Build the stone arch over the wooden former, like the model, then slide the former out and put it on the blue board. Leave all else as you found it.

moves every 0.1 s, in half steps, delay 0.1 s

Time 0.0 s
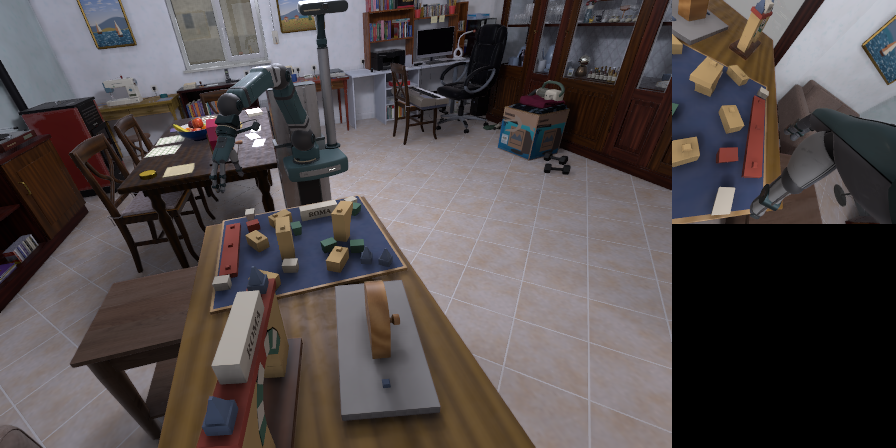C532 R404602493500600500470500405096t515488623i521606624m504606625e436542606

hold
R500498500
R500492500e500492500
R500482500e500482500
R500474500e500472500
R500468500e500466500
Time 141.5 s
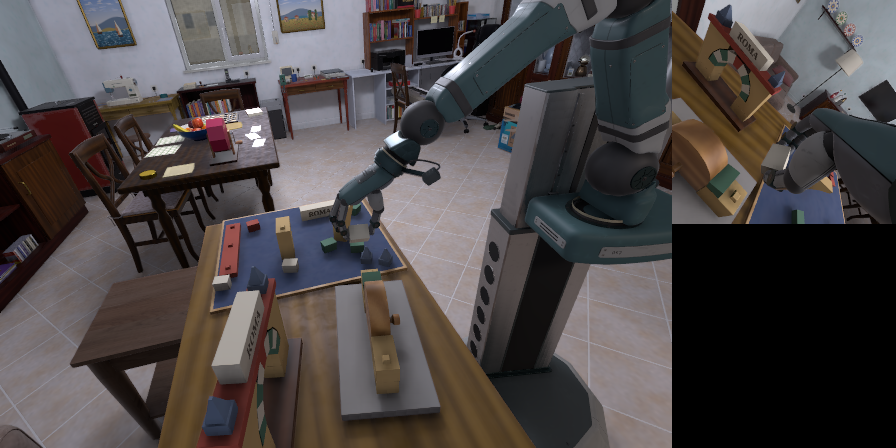C532 R501592389492600502401493485035t516520624i521570626m504570626e609497405

R520544484487514492500
R515544487490510492500
R511544488494506495500
R502542489
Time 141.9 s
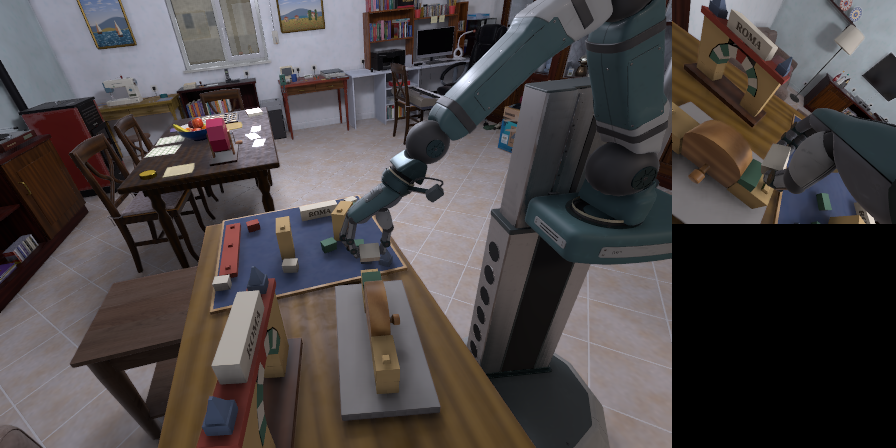C532 R506602385499600493400498496035t516520624i521570626m504570626e606499404

R502536492
R501528494498500501500
R501514497
hold
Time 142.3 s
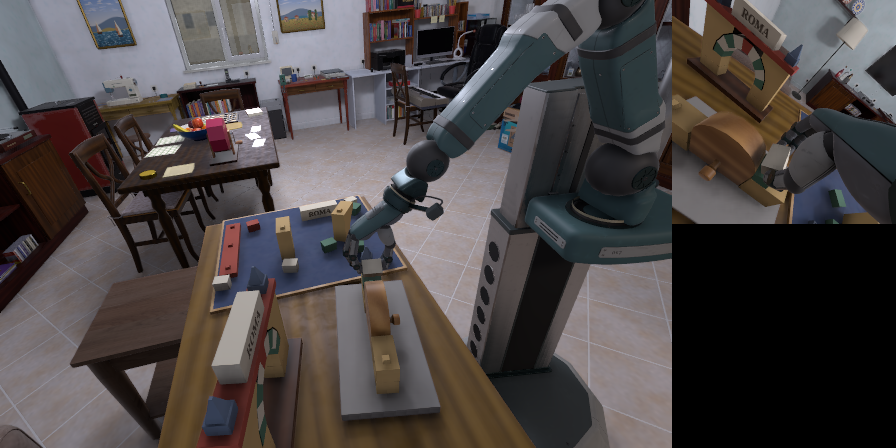C532 R506610383499600491400499497035t516520624i521570626m504570626e601501402

hold
R501506497
R500512493
R500512493
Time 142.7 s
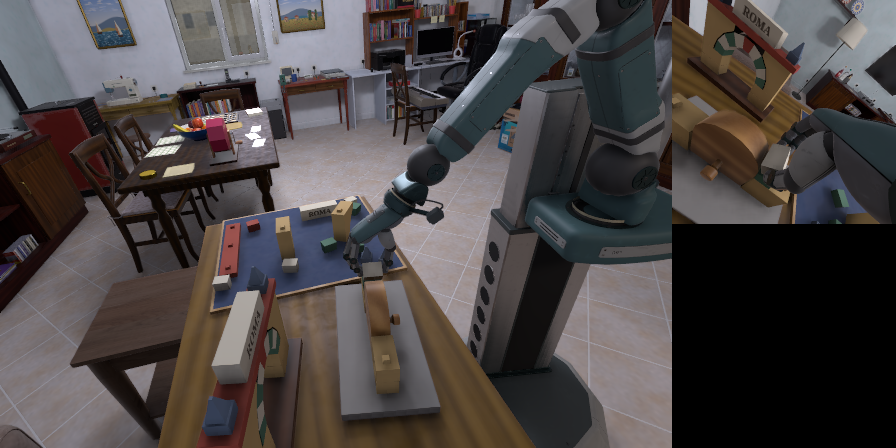C532 R507611382499600491400499497035t516520624i521570626m504570626e601501402

R501510497
hold
hold
hold
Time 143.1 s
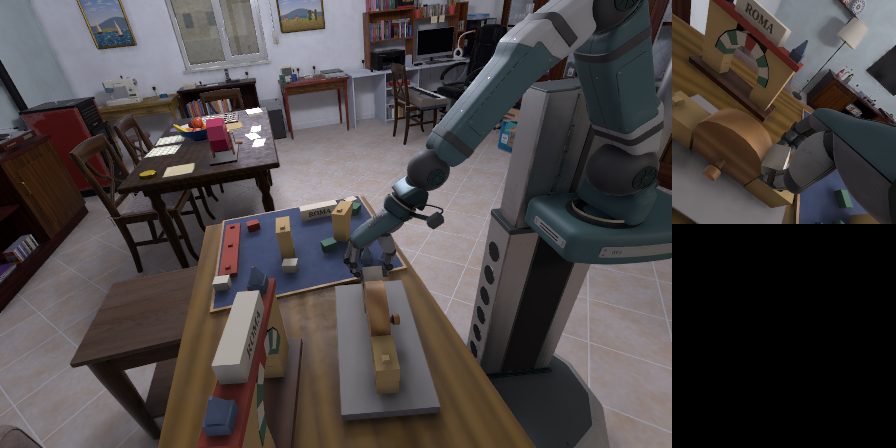C532 R507613382499600490400499496036t516520624i521570626m504571626e600502402

Rt501508499i500495499m500498500
Rt501500500i500499500m500499500
Rt500498500i500502500m500502500
Rt500496500i500504500m500504500
Rt500491500i500513500m500511500
Rt500490500m500511500
Rt500495500i500508500m500507500
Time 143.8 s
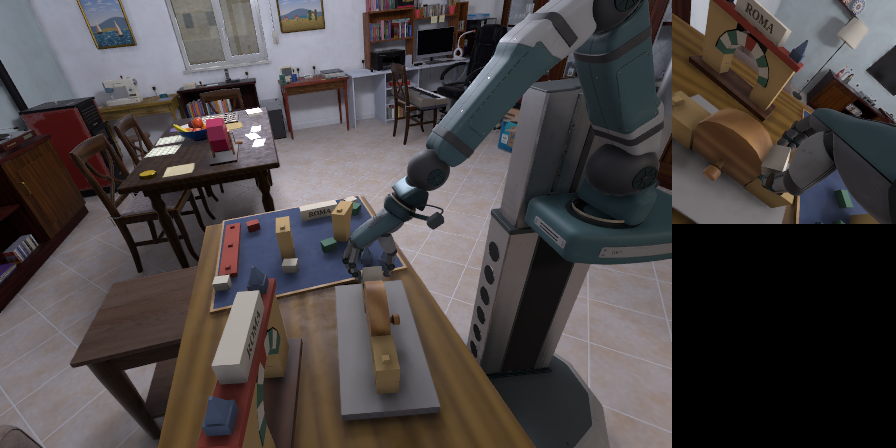C532 R507613382499600490400499496054t516512625i521581626m504580626e600502402

Ri500502499m500502499
Rt500502500
Ri500499500
R500492500
R500476500
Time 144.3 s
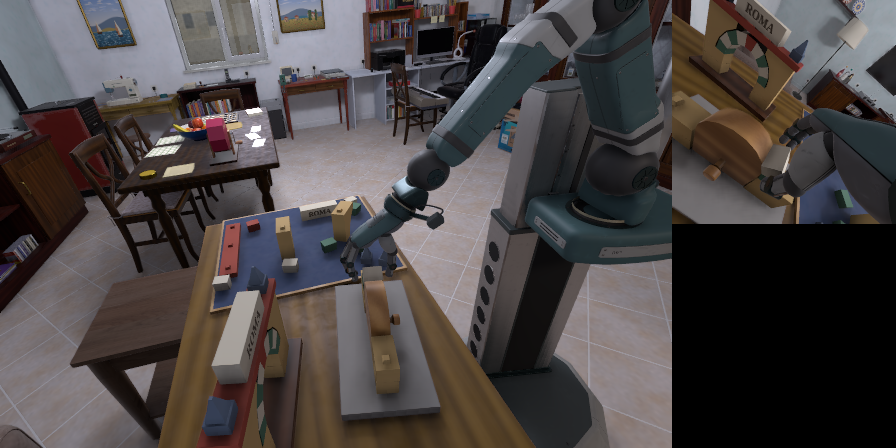C532 R506613382499600490400499496056t516511625i521582626m504582625e600501402

R498456497
R493440490502496499500
R486438473504490499500
R473442451506482501500
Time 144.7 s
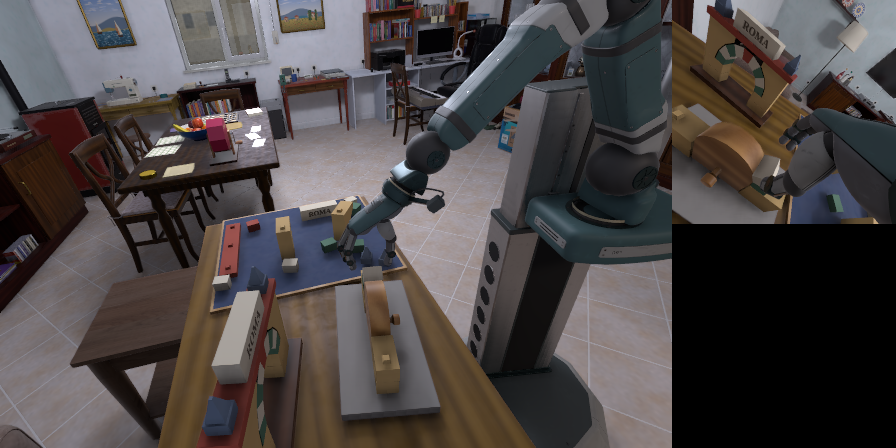C532 R505601379499600492400499493055t516511625i521582626m504582625e605499402

R470448438508478502500
R472456439508478502500
R477462443506482501500
R481468448506484501500
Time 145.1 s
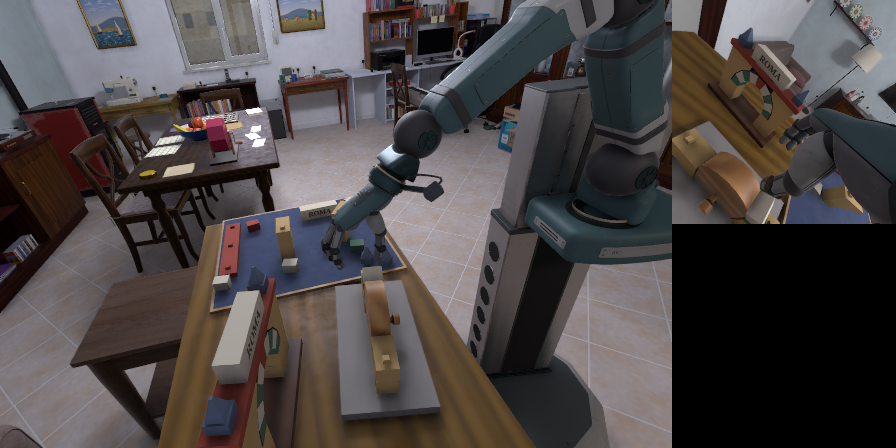C532 R499592368500600497402499479055t516511625i521582626m504582625e604500400

R485476457504486502500
R489480464504490502500
R493484476503494501500
hold
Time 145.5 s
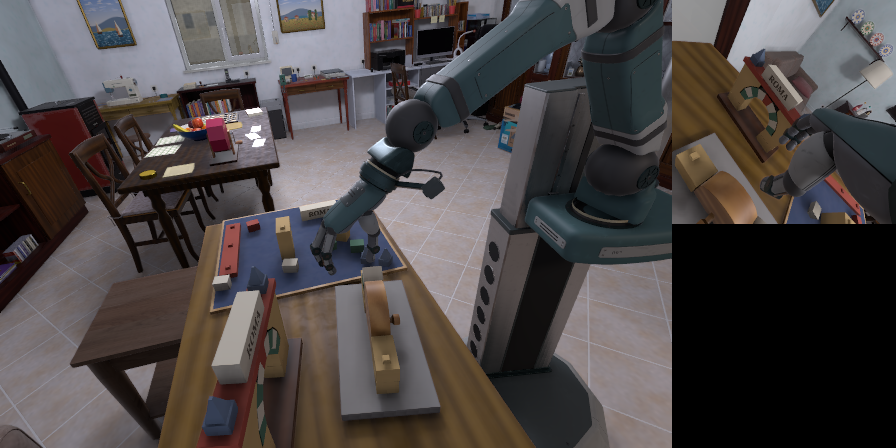C532 R496586360499600500405499469055t516511625i521582626m504582625e601501396

R501500497500500500500
hold
hold
B498500500
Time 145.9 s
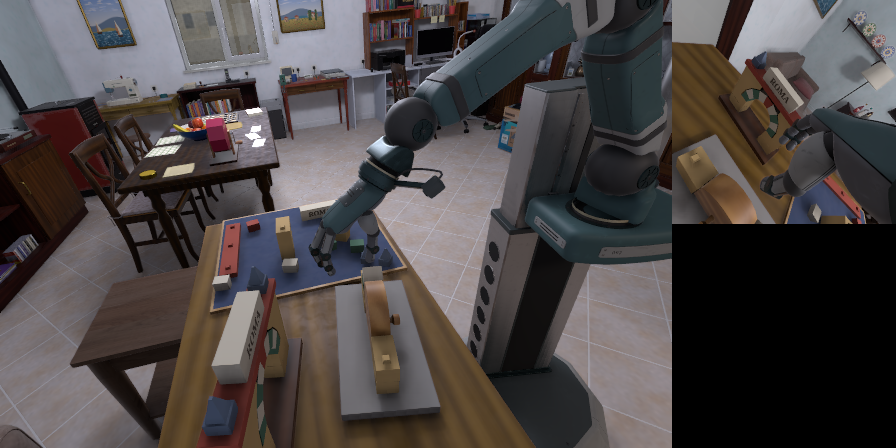C532 R496586359499600500405499469055t516511625i521582626m504582625e601502396

B491500499
R499500503 B480500497
B469500494
B460500491
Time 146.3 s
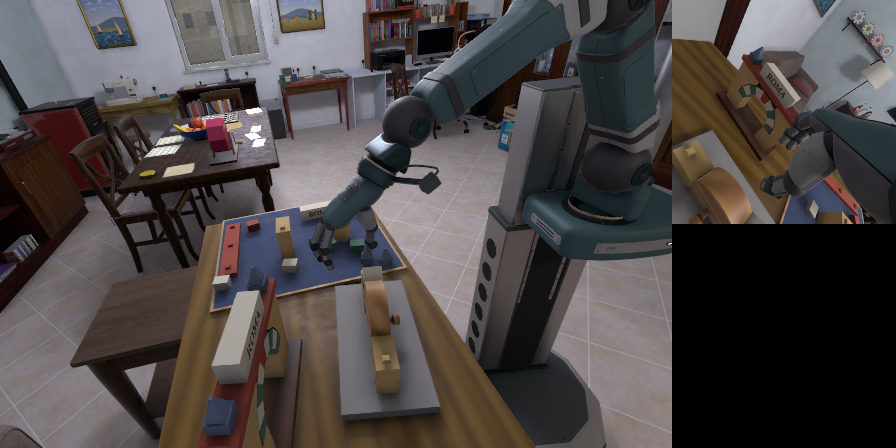C532 R496587365499600500405499470055t516511625i521582626m504582625e601502400

B453501489
B446501488
B440501489
B435501490
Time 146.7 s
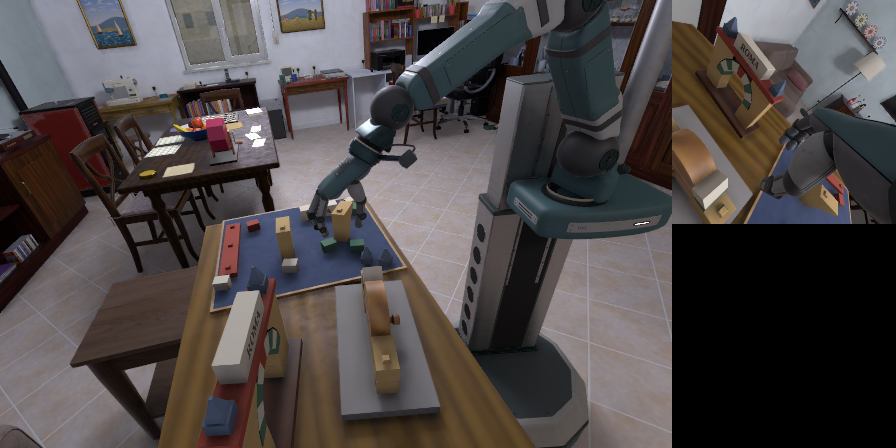C532 R493587392499600500404499473055t516511625i521582626m504582625e599502422

B432501488
B432501488
B433501488
B436501489
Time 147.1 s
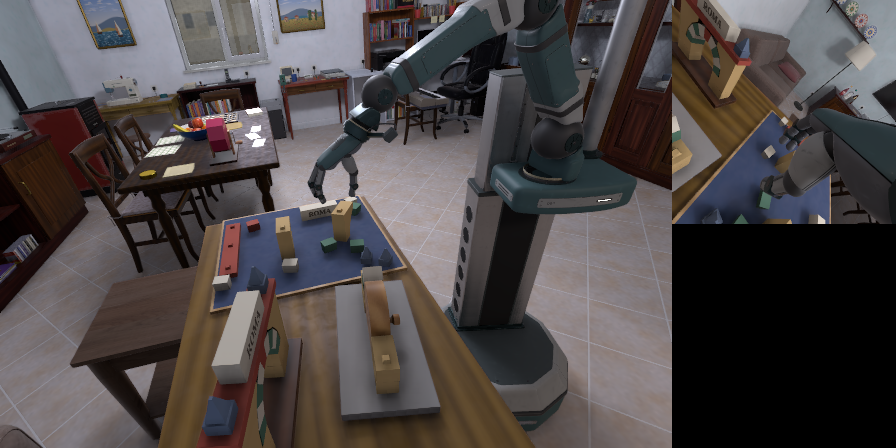C532 R491587427499600500403499477055t516511625i521582626m504582625e598502452

B440501489
B445500490
B452500492
B461500492
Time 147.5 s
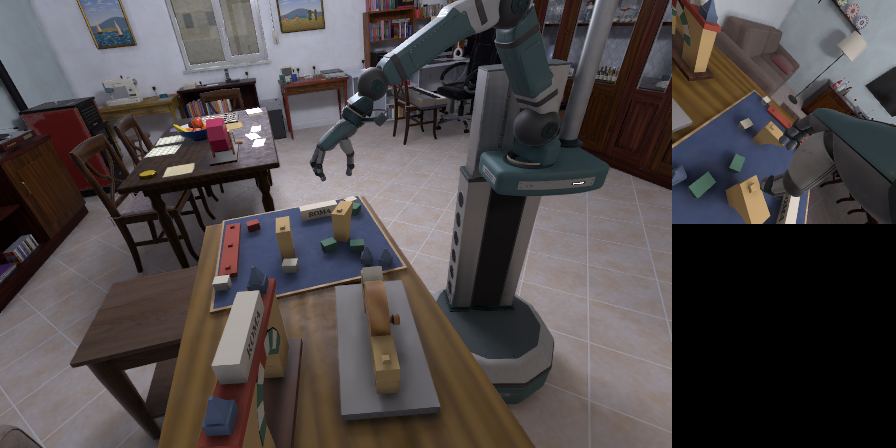C532 R490586457499600500402499479055t516511625i521582626m504582625e599502480

B470500493
B480500496
B491500498
hold
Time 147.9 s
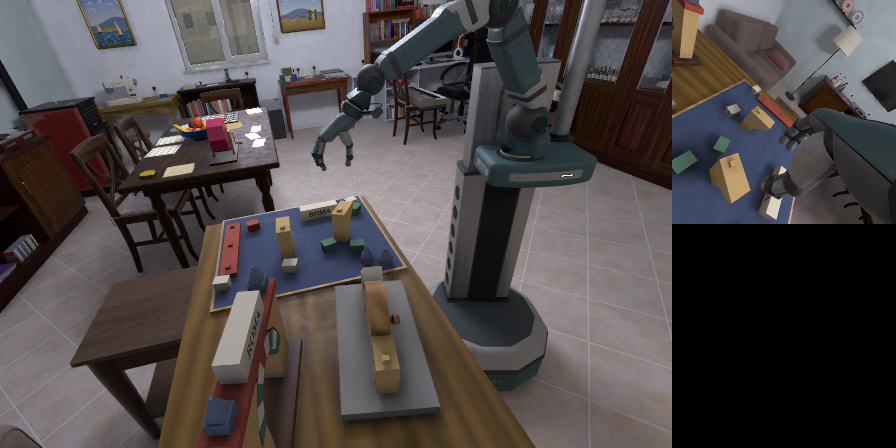C532 R490586471499600500402499481055t516511625i521582626m504582625e599502494

hold
hold
hold
hold
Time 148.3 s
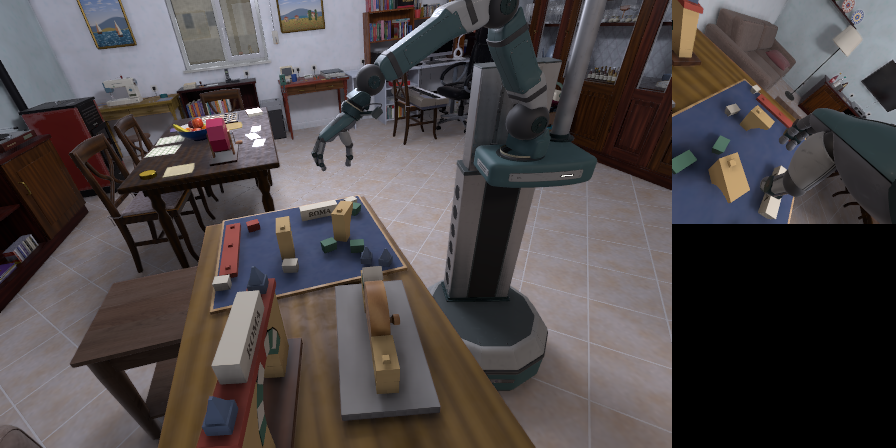C532 R490586471499600500402499481055t516511625i521582626m504582625e599502495

hold
R491508481503494500500
R481516461504486502500
R472524442507480502500
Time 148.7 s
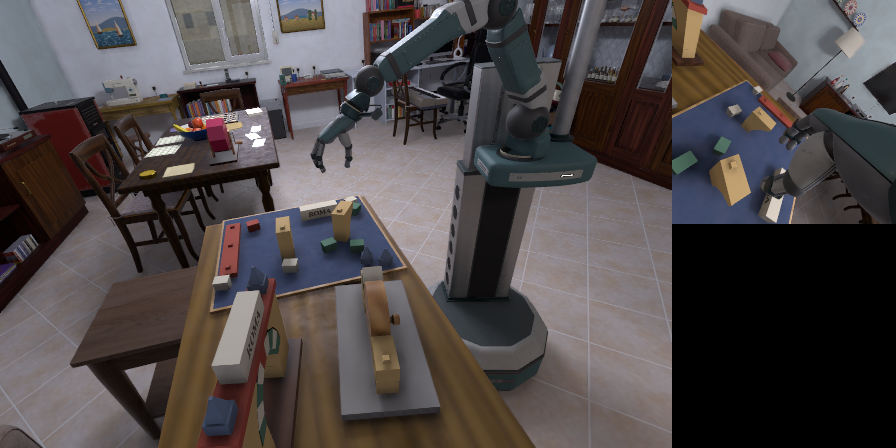C532 R488588467499600502403499476055t516511625i521582626m504582625e596503493

R473532430508478501500
R475550426508476503500
R476568428508478503500
R482580444505484503500
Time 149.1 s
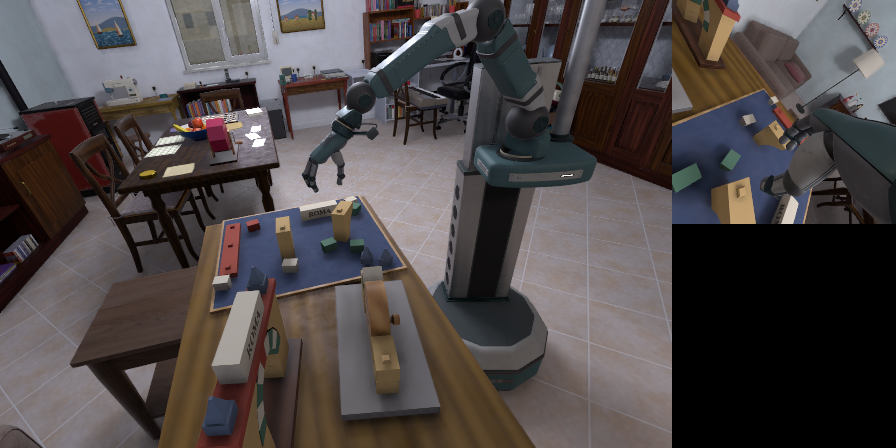C532 R482599452497600508408500460055t516511625i521582626m504582625e586511486

R489588464504490502500
R497584479501494501500
R498576489
R500564494
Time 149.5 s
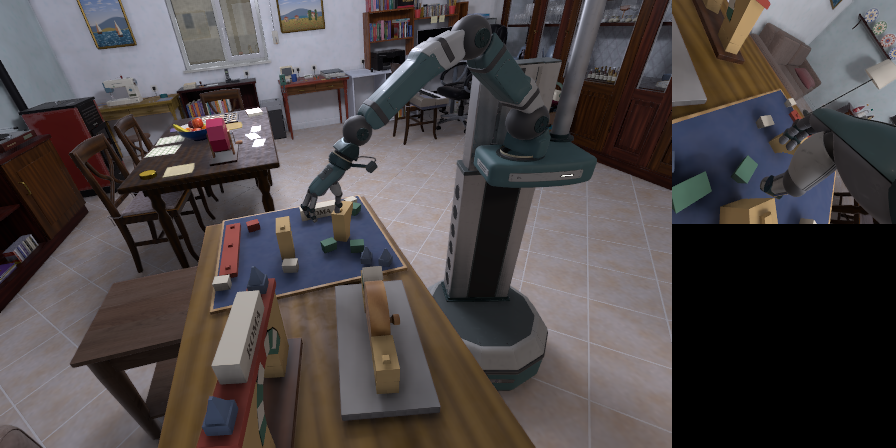C532 R481615447496599510411501455055t516512625i521582626m504582625e580517483

R500556497
R501544499
R500534500
R500518500
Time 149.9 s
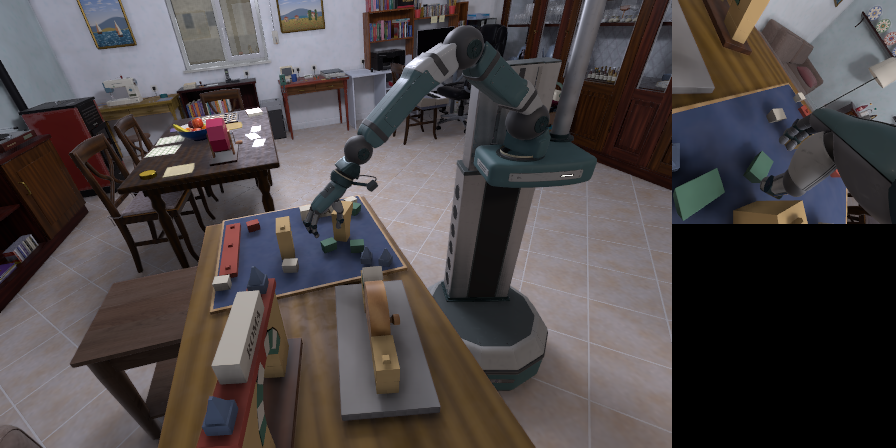C532 R481626446496599509411500455055t516512625i521582626m504582625e576522481

hold
hold
R501518501501498501500
R501534501503496500500
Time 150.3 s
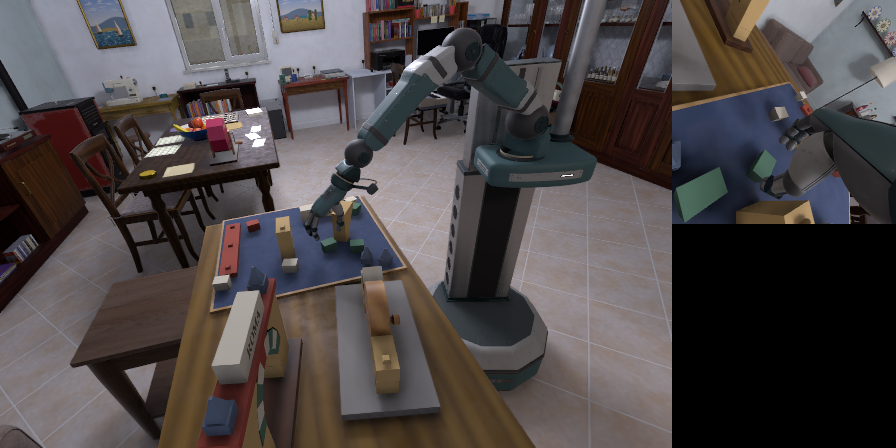C532 R481629447495599510411500455055t516512625i521582626m504582625e574524481

R501540501
R501536501
R501532501
R500524500
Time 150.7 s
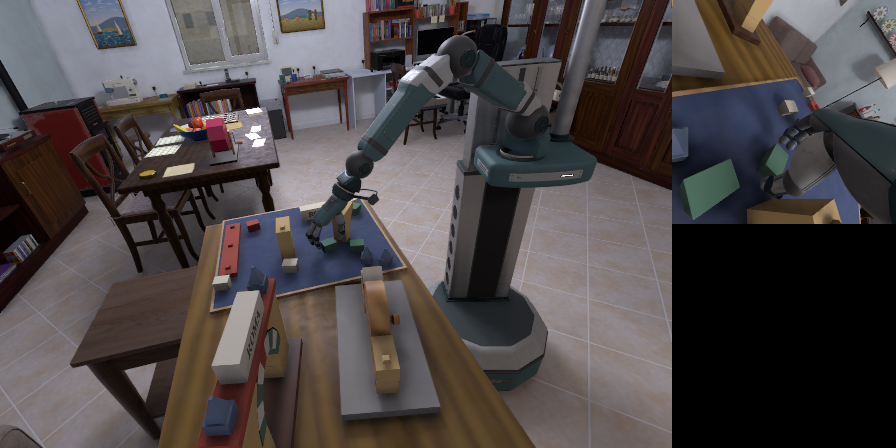C532 R481636447495599511411501454055t516512625i521582626m504582625e572527480

R500514500
hold
hold
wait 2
Rt500505500i500496500m500495500
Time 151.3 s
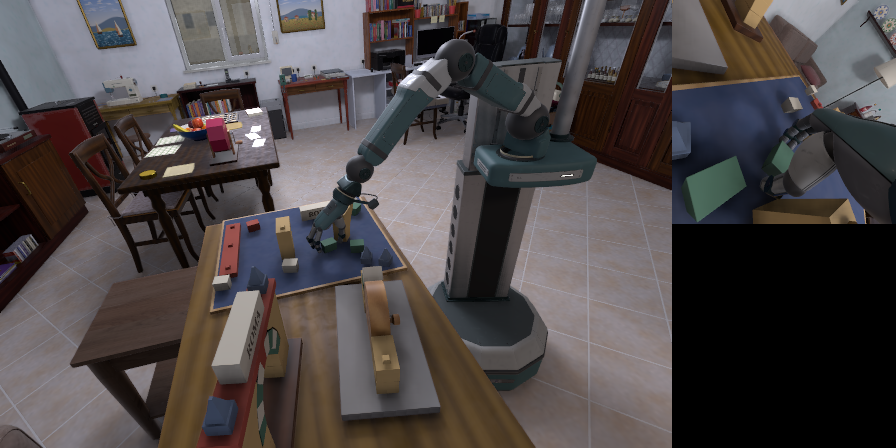C532 R481639447495599511411501454055t516512625i521582626m504582625e571529479

hold
Ri500495500
Rt499504500i500495500m500495500
Rt499504500i500494500m500495500
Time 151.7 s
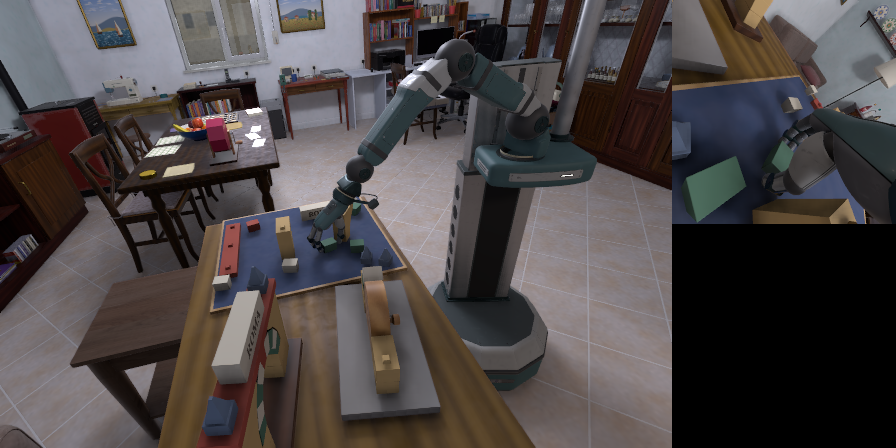C532 R481639447495599511411501454046t516516625i521578626m504577625e571529479

Rt500504500i500494500
Rt500504500i500494500m500495500
Rt500504500i500493500m500495501
Rt500500499i500499499m500495500
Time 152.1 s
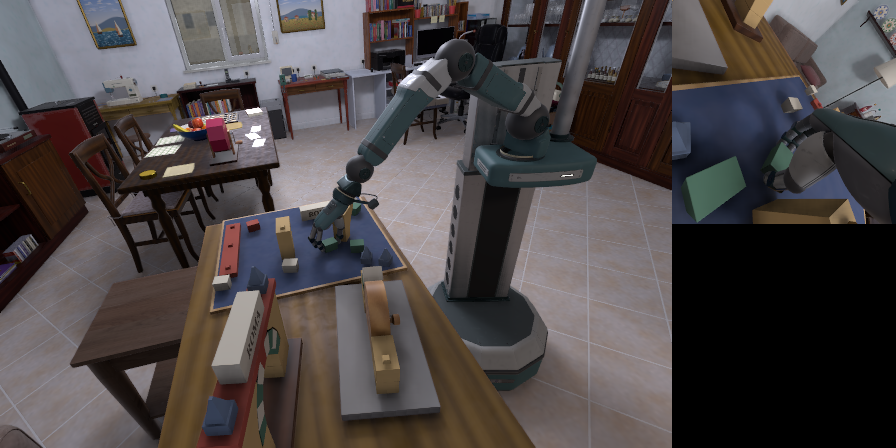C532 R481639447495599511411501454037t515519625i521571626m504571625e571529479

Rt500505499i500496499m500500499
Rt501511498i500493498m500499499
Rt501517497i500490498m500498499
R500492500m500496499
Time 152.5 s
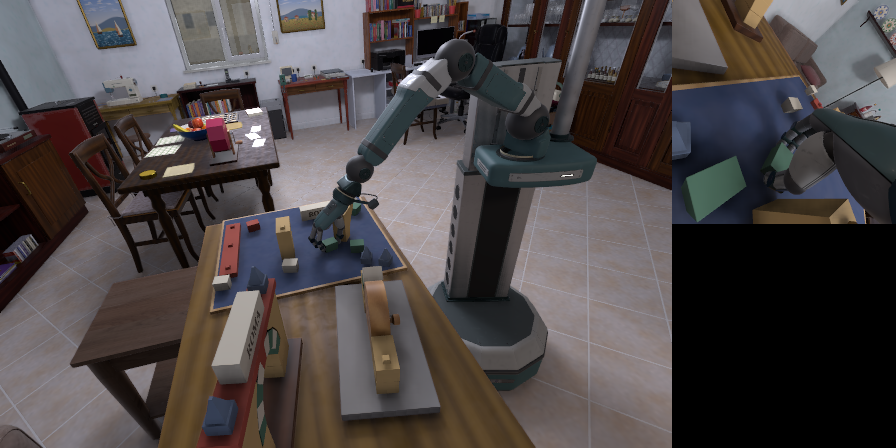C532 R481639447495599511411501454036t515519624i521570625m504571625e571529479

R500478500i499489498
R500462497
R503446495497502500500
R505434485493506501500t502515497
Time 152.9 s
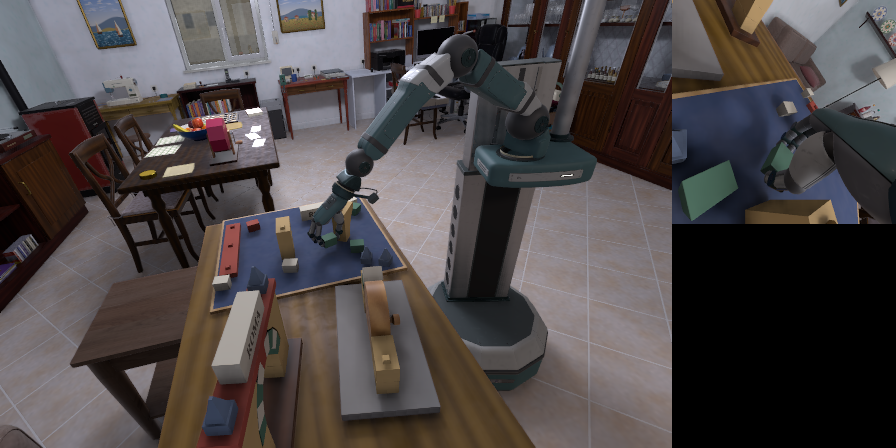C532 R481631446495599510411500454035t515520624i521570626m504571625e574525480

R509426468489510499500
R513424451483514499500
R519426440477518499500
R522428435476518497500
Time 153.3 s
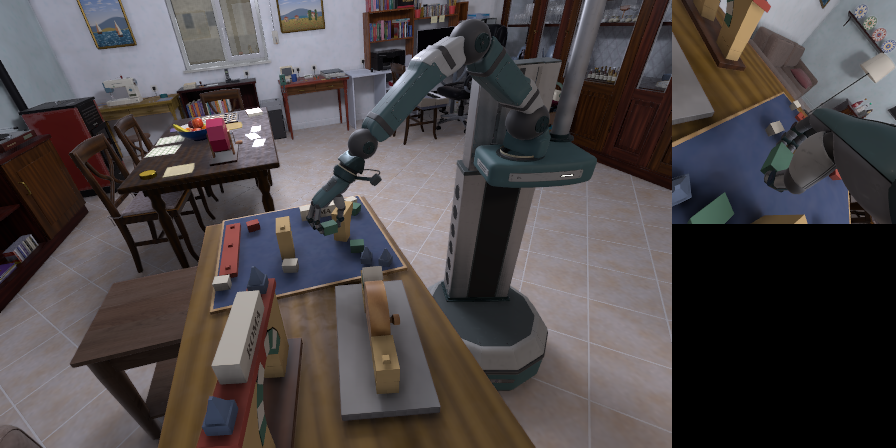C532 R484615436496600498407495464035t515520624i521570626m504571625e581517479

R522428432475518496500
R522432435475518496500
R522438440475518496500
R523444445478516496500
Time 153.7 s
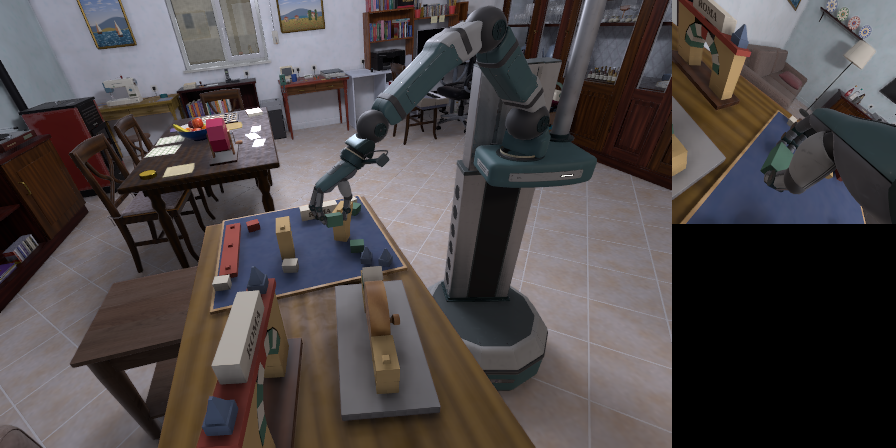C532 R488602424497598482403493476035t515520624i521570626m504571625e586513478

R521448452480514496500
R518456457482512497500
R515460463483510496500
R513468470486508496500
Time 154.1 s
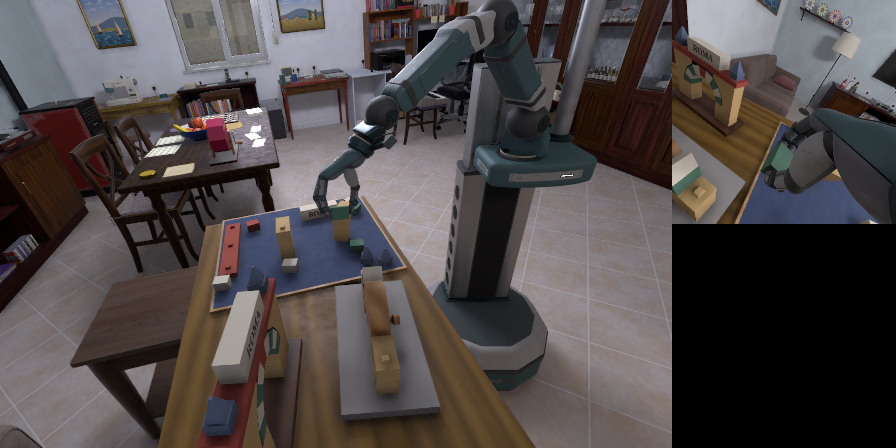C532 R492591413498594467401493487035t515520624i521570626m504571625e592510477

R511474477490506498500
R509484484493504498500
R506492492
hold
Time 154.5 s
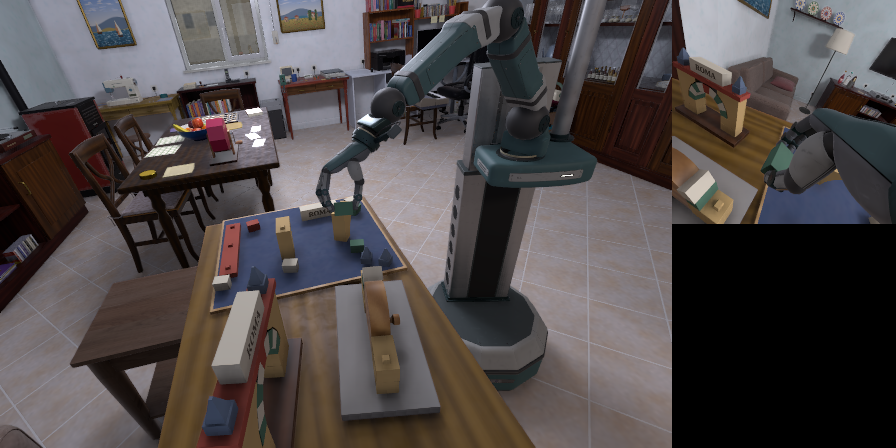C532 R494586409498592461401494492035t515520624i521570626m504571625e594508477

R500500500
hold
B501500504
B503500516
B506500534
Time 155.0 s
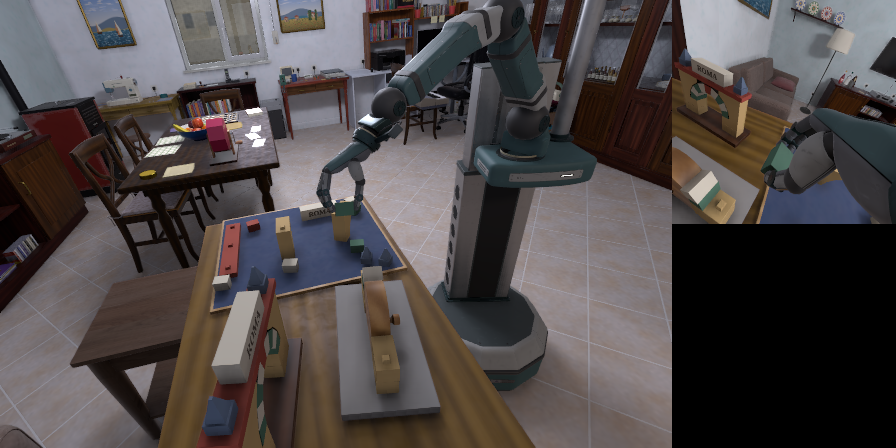C532 R496586406499592461401494490035t515520624i521570626m504571625e595508475

R503500497 B508500550
R503500497 B510501561
B512501566
R500498500 B512501565
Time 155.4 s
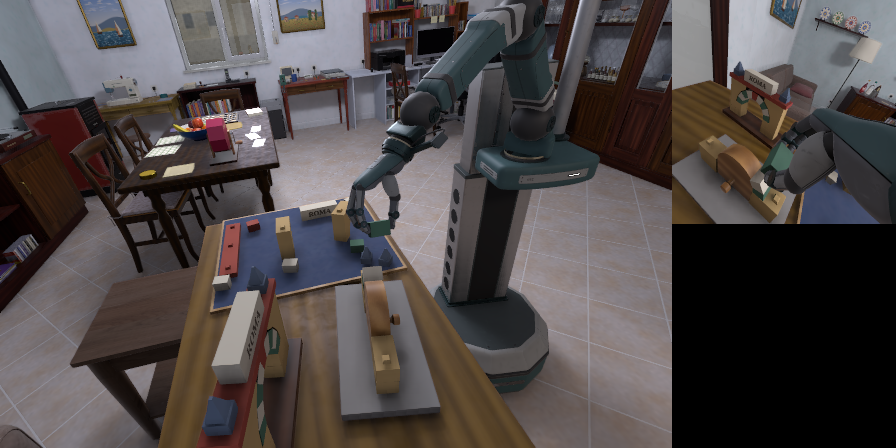C532 R514586382504592461403494475035t515520624i521570626m504571625e600508467

B510501557
B508500546
R499500503500500500500 B505500531
B502500514
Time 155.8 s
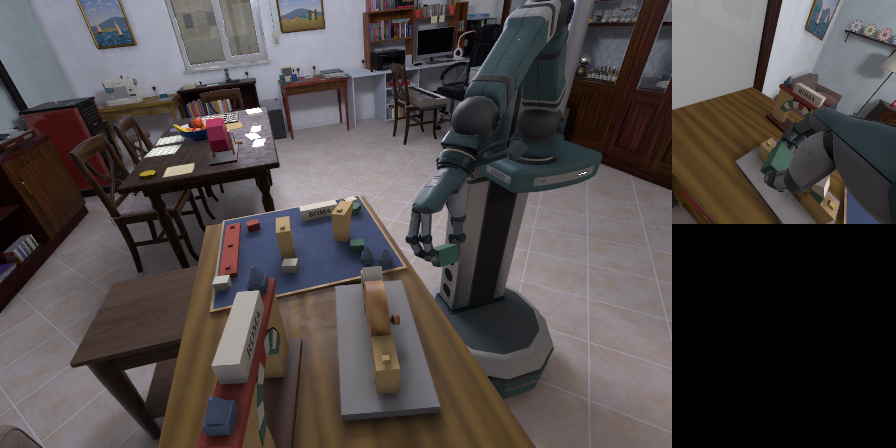C532 R539586359511592462409494459035t515520624i521570626m504571625e611508456

R496500502
hold
hold
hold
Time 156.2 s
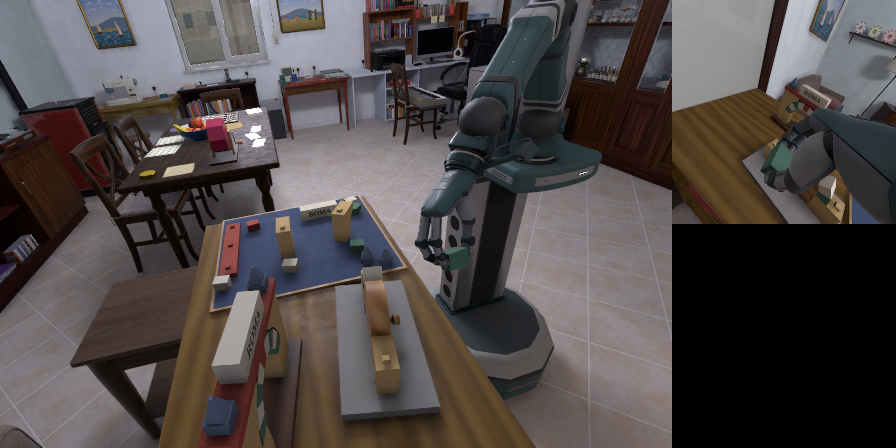C532 R539586358511592462409494459035t515520624i521570626m504571625e611508456

hold
R482502509497506499500
R463504520495512498500m500495498
R446508531493518494500
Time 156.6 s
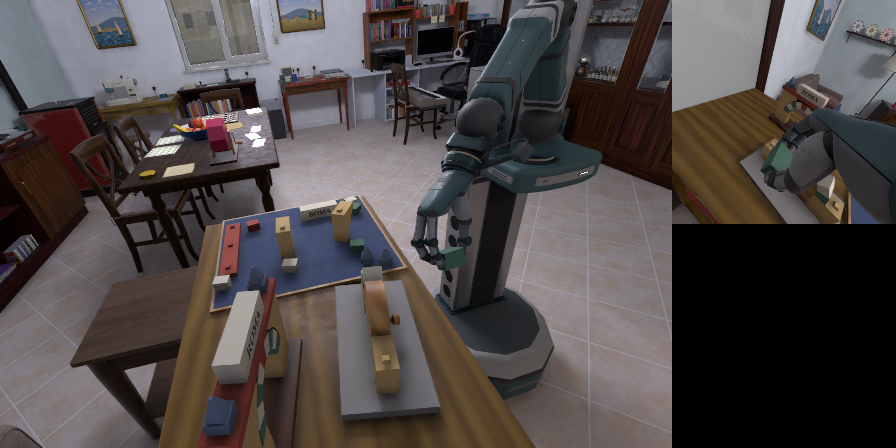C532 R536587360510592461408494462035t515520624i521570626m504571625e610508456

R433508538491522495500
R426510545489526494500
R420510552489528494500
R421514556489526494500
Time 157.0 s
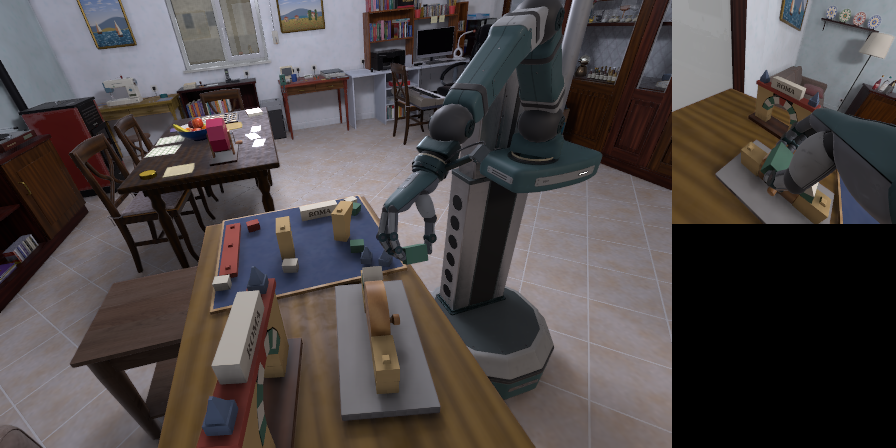C532 R522589368507588453402497479035t515520624i521570626m504570625e605510457

R429520553490524496500
R446534543492518497500
R463546530495512498500
R479550517497508499500
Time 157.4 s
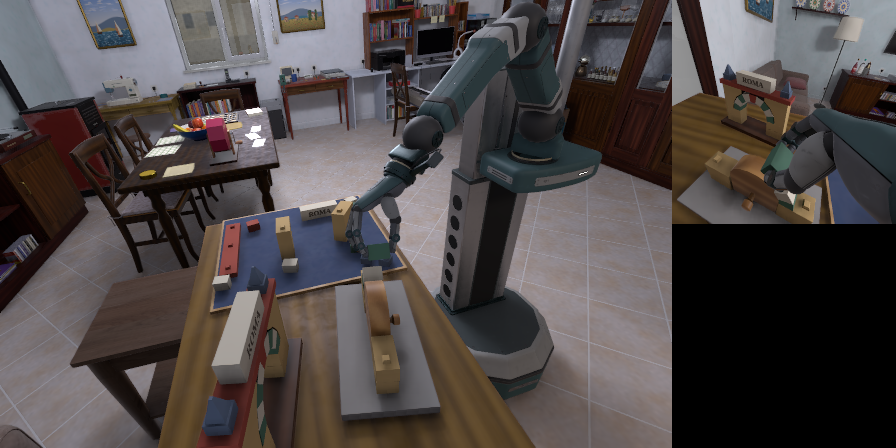C532 R508596377502584446400499495035t515520624i521570626m504570625e598514459

R490548508
R498540505
R501530502
R500516500
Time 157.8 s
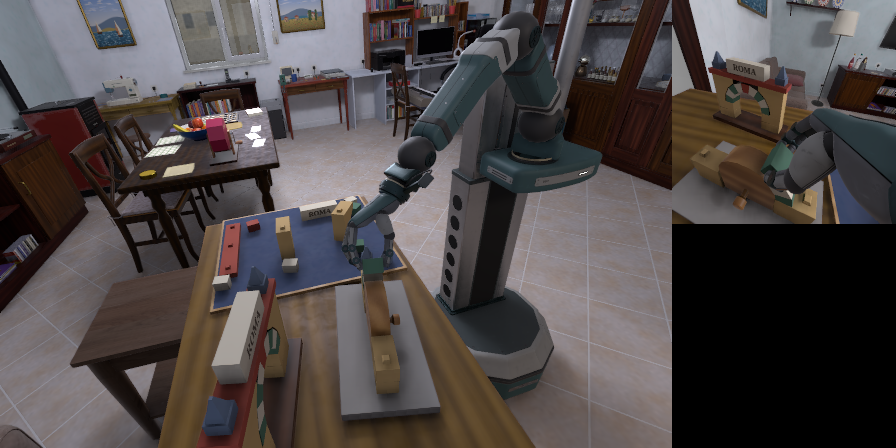C532 R506604379501584446400500497035t515520624i521570626m504570625e595517457

hold
hold
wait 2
R500502500499500503500
R502506499
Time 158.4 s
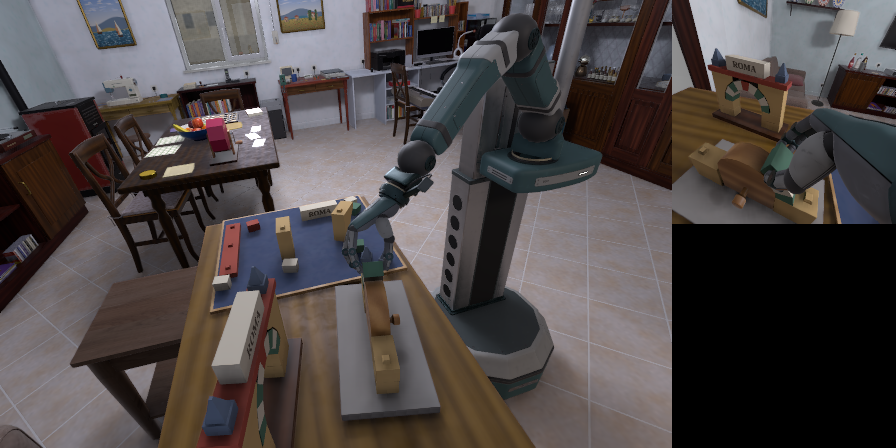C532 R506606378501584446400499497035t515520624i521570626m504570625e594518457

R502510499499500503500
R502510499
R500510500
R500508500t500515497i500489497
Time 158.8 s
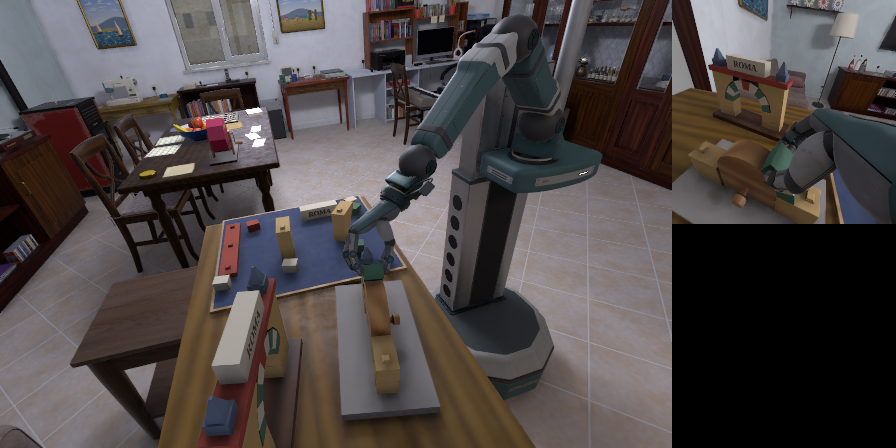C532 R507607378500584445400498496035t515520624i521570626m504570625e594518456

hold
hold
hold
Rt501507499i500495499m500498499
